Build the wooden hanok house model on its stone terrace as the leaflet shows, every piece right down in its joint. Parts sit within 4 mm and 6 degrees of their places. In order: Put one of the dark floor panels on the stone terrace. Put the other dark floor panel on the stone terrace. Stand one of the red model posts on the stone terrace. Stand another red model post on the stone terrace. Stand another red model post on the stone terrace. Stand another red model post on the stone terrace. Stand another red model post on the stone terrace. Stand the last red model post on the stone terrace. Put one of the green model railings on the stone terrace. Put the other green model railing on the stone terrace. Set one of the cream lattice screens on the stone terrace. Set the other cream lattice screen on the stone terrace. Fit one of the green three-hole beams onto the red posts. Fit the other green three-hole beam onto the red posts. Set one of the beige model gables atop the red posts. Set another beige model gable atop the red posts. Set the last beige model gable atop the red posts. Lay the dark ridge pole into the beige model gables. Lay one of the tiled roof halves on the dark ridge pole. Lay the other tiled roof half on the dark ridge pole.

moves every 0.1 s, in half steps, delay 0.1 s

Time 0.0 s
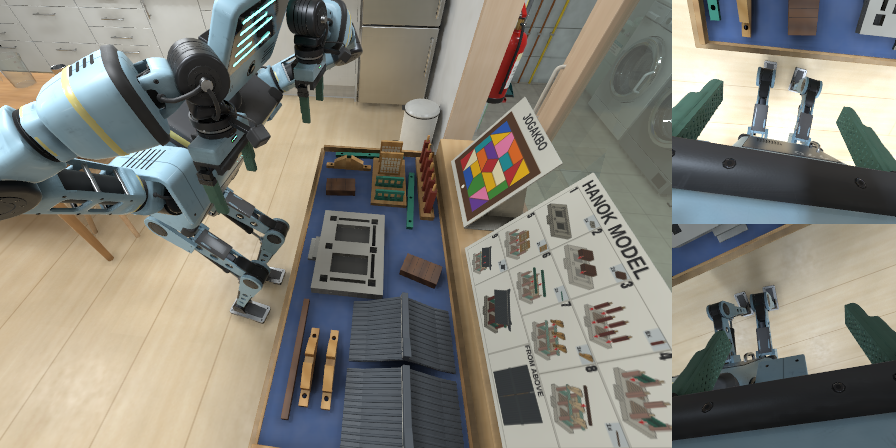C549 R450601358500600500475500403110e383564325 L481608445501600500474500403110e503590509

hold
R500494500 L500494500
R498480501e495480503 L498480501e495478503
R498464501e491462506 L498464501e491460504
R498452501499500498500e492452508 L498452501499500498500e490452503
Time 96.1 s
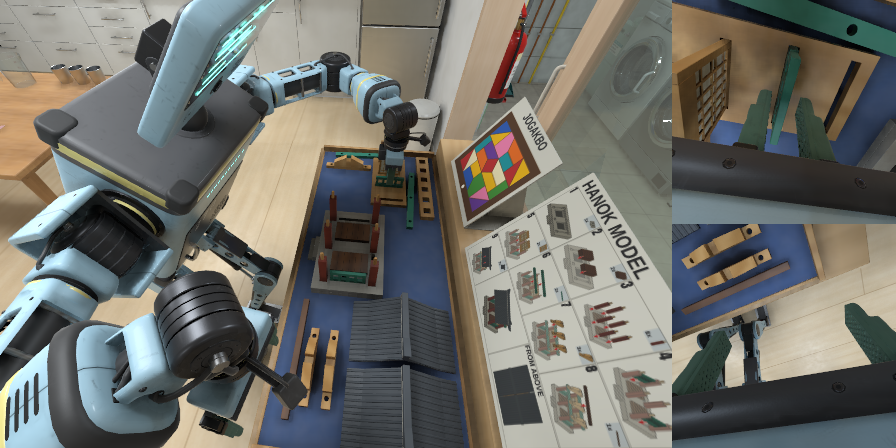C549 R467622279500600500473500404110e402592245 L539664435500600501488501401025e496606498

hold
hold
L500500500500500500475
hold
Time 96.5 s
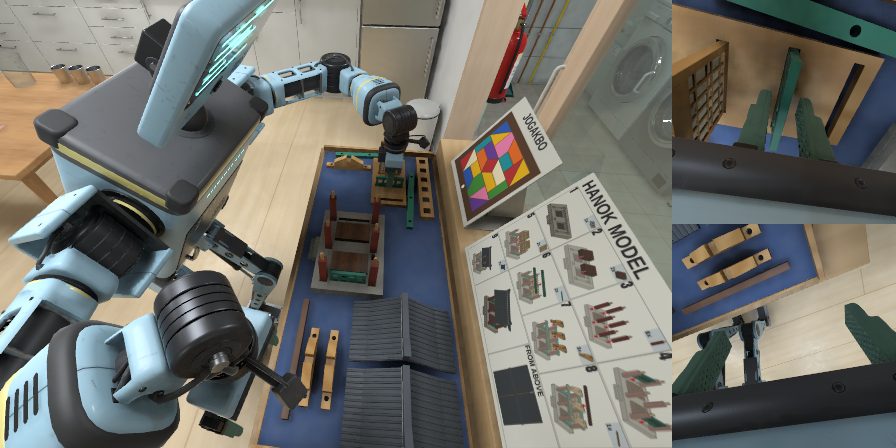C549 R467622279500600500473500404110e402591245 L539665435500600501488501401025e496607498

hold
hold
L500496500
L500486500
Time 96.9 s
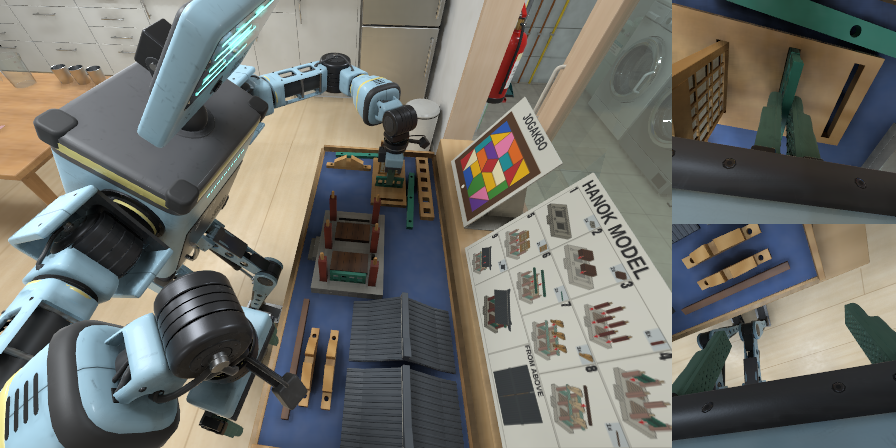C549 R467622279500600500473500404110e402591245 L539665435500600501488501401007e496607498

L500474500
L500464500
L500456500
L499440496
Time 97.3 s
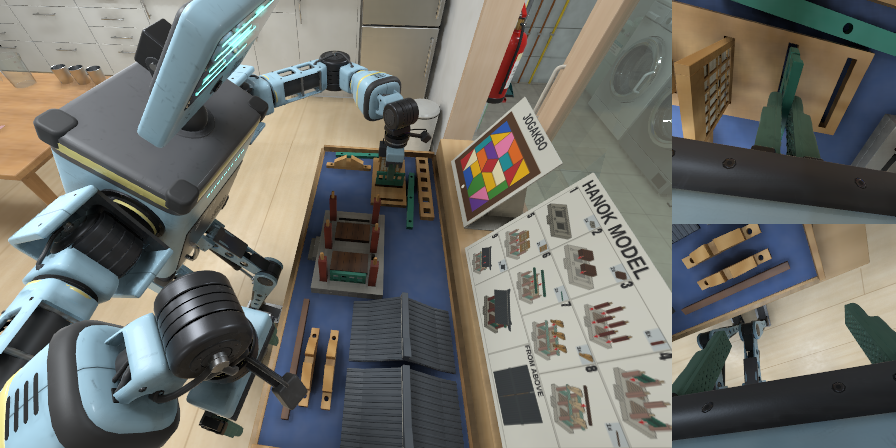C549 R467622279500600500473500404110e402591245 L539659435500600500488500401007e496606498

L494422491
L478420472
L462428448e515464475
L450440432
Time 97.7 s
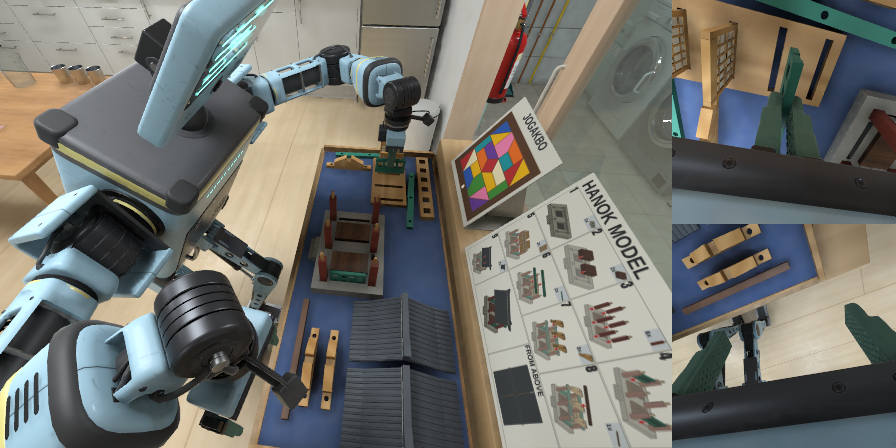C549 R467622279500600500473500404110e402591245 L536643430500600500488500401007e497601497

L445446427
L443452425498500500500
L443452425
L440456424e522464443
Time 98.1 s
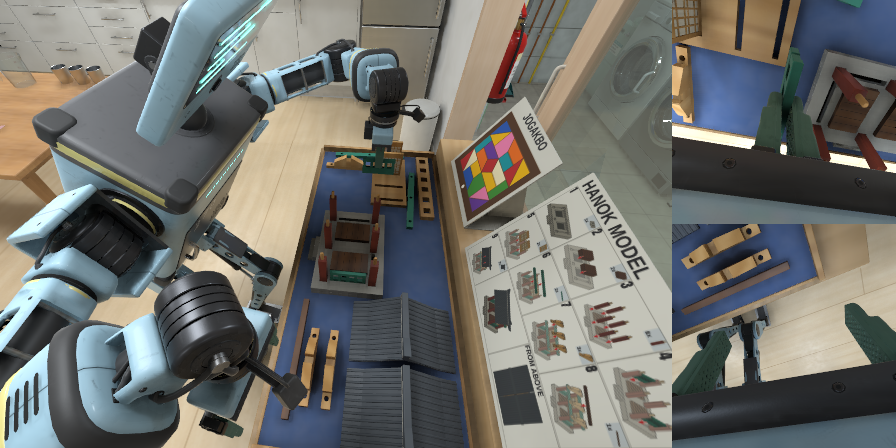C549 R467622279500600500473500404110e402591245 L524632415501600500488500401007e502594488

L440464424
L446498429
L453538438
L472574463
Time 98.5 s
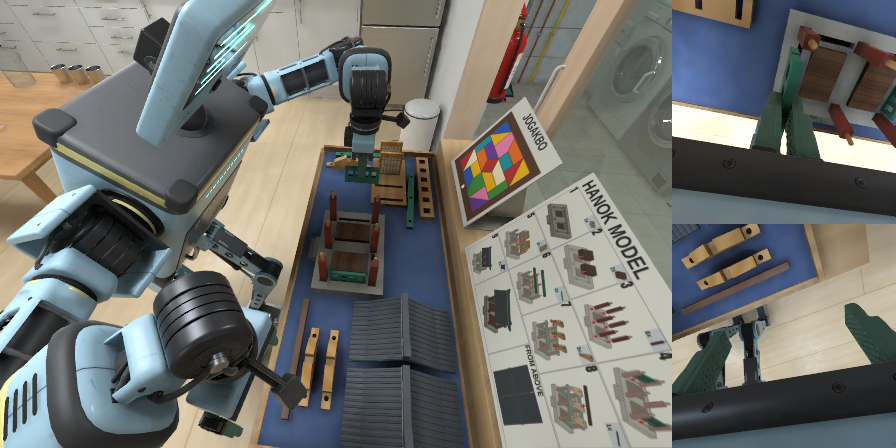C549 R467622278500600500473500404110e402591245 L512628399501600500487500401007e507589476

L489594484
L497600496e505548505
L500590500e503538504
L500568502
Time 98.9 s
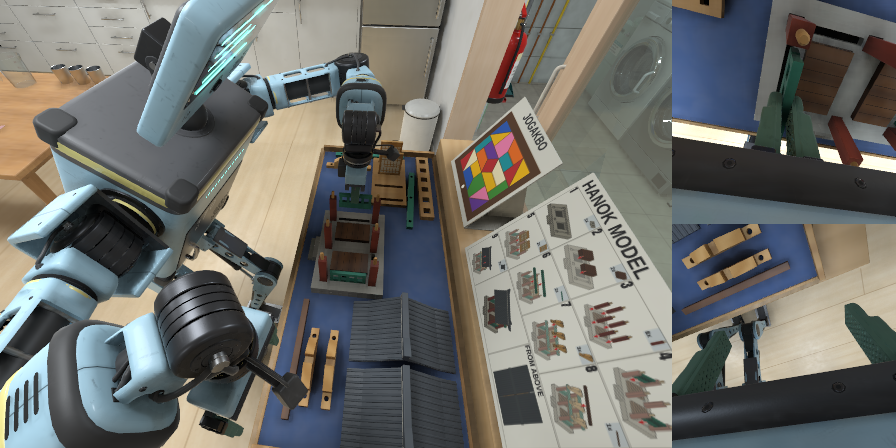C549 R467622279500600500473500404110e402591245 L510648395500600500488500401007e509597472

L500546500
L500522500
hold
hold
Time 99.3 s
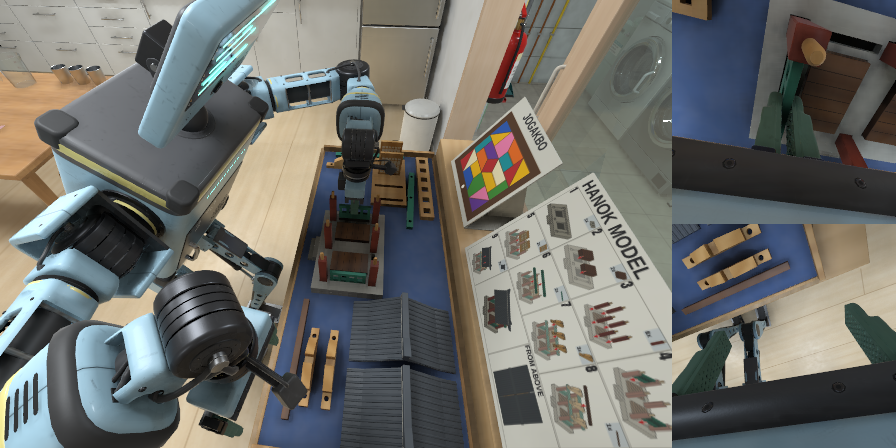C549 R467622279500600500473500404110e402592245 L510656395500600500488500401007e509602472

L500500500
L500504500
L500508500
L500510500498500498500
L500508500
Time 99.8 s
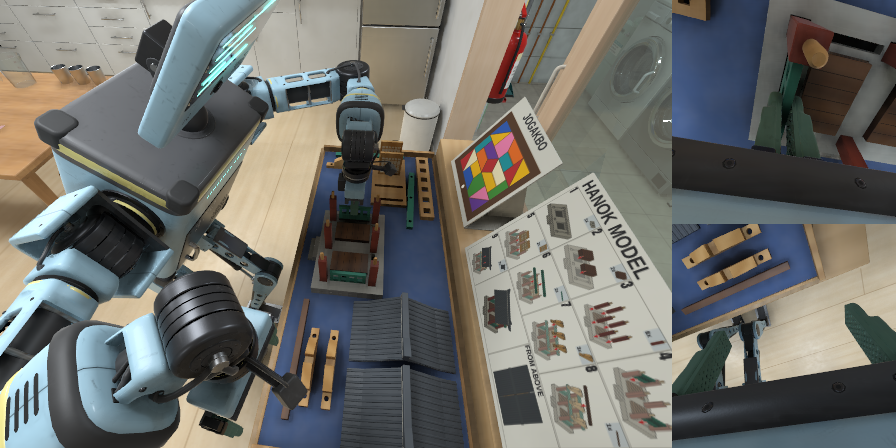C549 R467622279500600500473500404110e402592245 L510657395501600500488500401007e509603472

L500508502
L500508500
L500506500
L500506500
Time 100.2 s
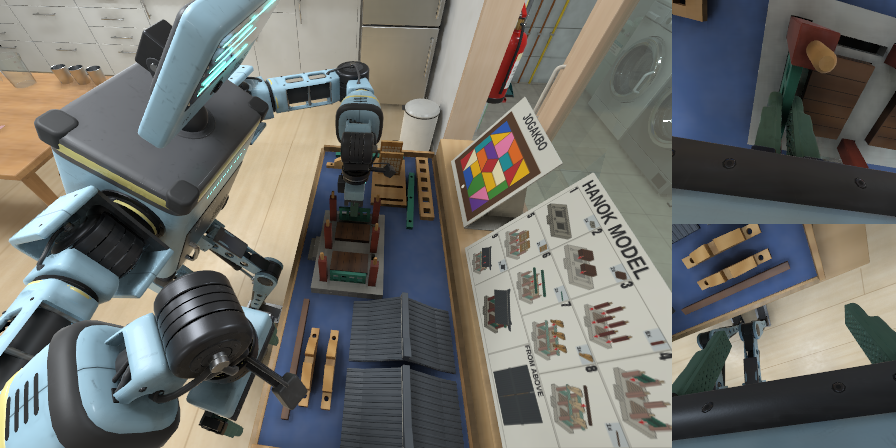C549 R467622279500600500473500404110e402592245 L510659395501600499488499401007e509604473

L500508500
L500510500
L502498500
hold
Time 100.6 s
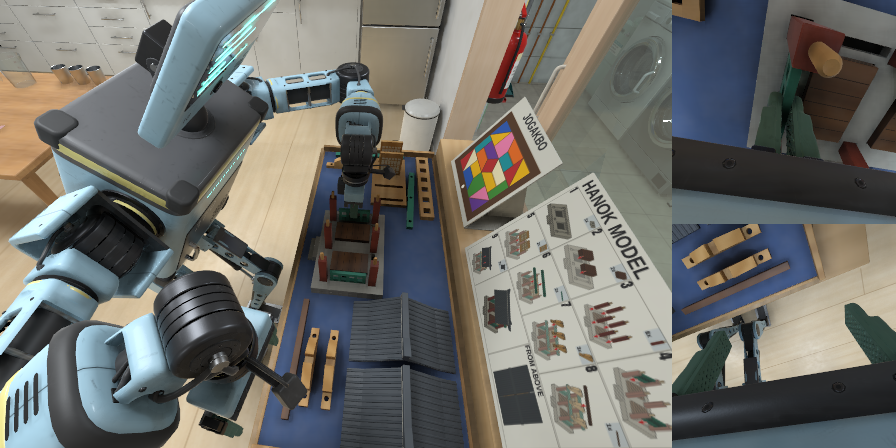C549 R467622279500600500473500404110e402592245 L510660396501600499488499401007e509605473

L500494500
hold
hold
hold
hold
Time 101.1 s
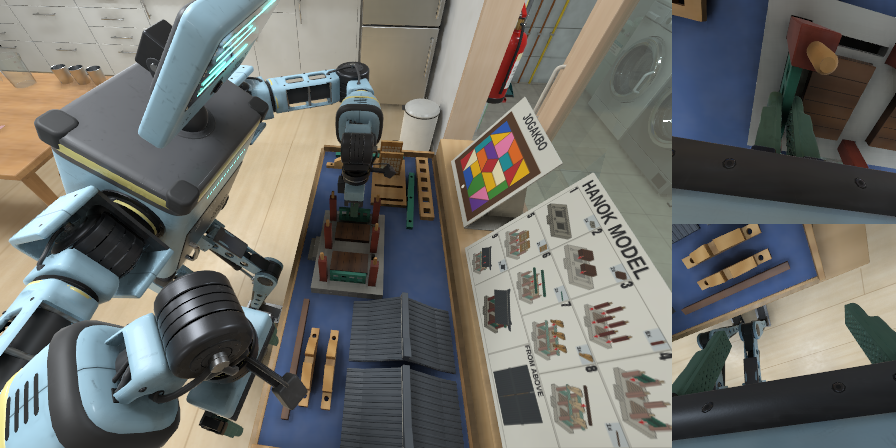C549 R467622279500600500473500404110e402592245 L510659396501600499488499401007e509604473

L500498500
L500496500
L500496500500502498500
hold
L498500500502500498500
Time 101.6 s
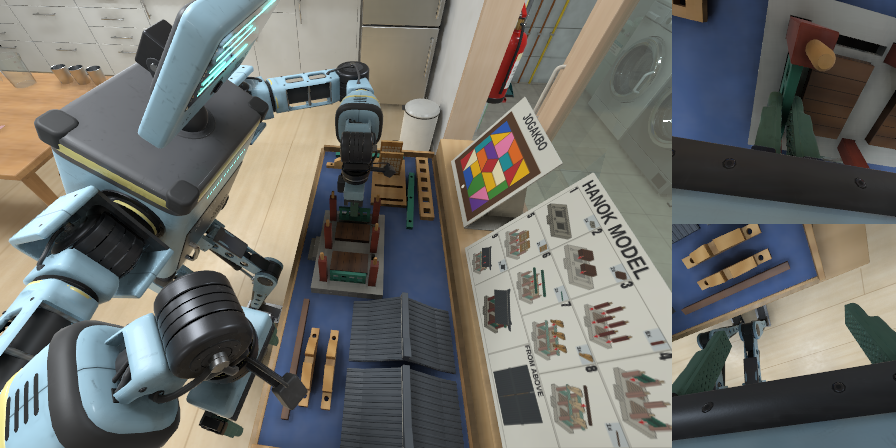C549 R467622279500600500473500404110e402592245 L510659396502600499487499401007e509604473

hold
L500502500500500498500
L500506500
L500508500
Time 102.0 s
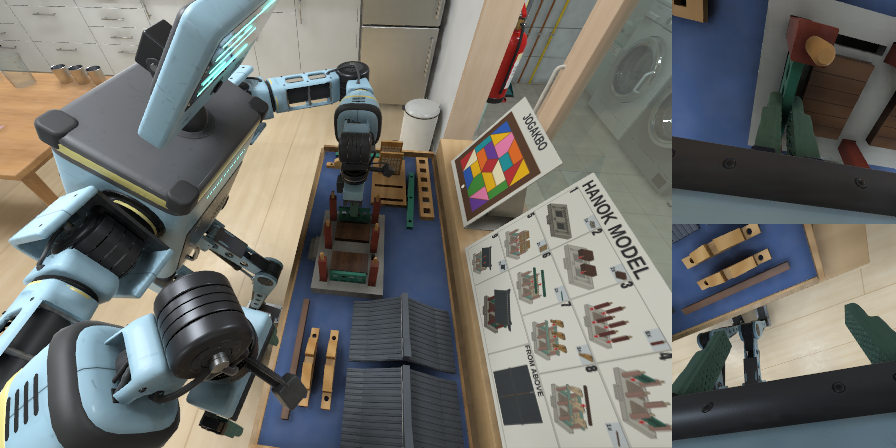C549 R467622279500600500473500404110e402592245 L510659396503600499487500401007e509604473

L500508500
L500508500
L500508500
L500510500
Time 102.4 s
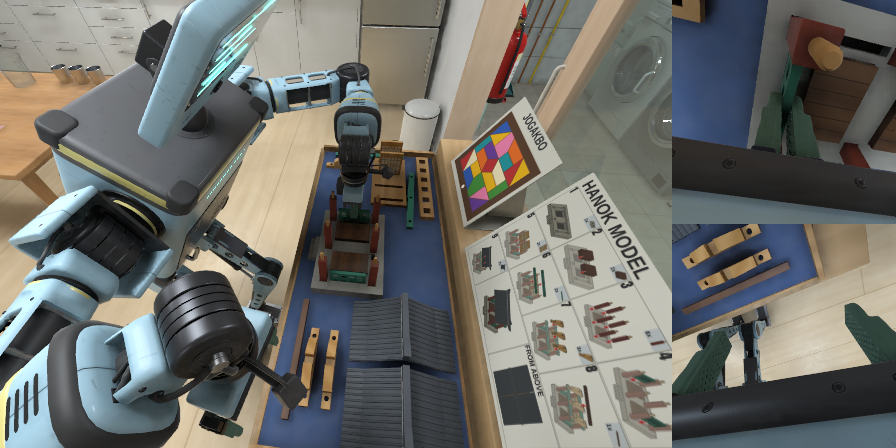C549 R467622279500600500473500404110e402592245 L509661396503600499487500401007e509605473

L500510500
hold
hold
L500502500500500500512
hold
